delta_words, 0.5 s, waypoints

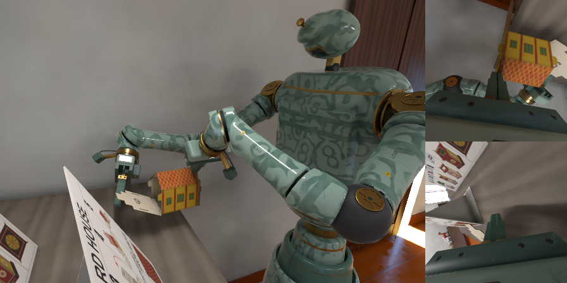R -239 352 609, 5 69 -72, -28 70 66, 0. L -32 253 652, -31 72 62, -88 3 -47, 1. Base. Camera 1205, 2 26 97, 100 -7 0

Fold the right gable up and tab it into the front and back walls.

R right 33 up 54 away 5 tipnear 1 tipleft 1 L away 1 tipaway 0 close 1 B500500500
